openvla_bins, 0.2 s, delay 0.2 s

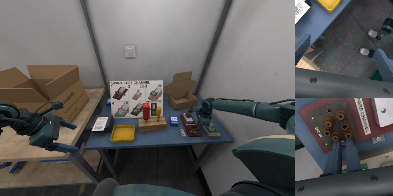R 357 203 687, 0 82 58, 11 -57 81, 9. L -306 162 406, 38 58 72, 53 50 -69, 110. Camera 1413, 0 -81 -59

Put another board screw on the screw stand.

128 127 127 128 128 128 0 128 128 128 128 128 128 255
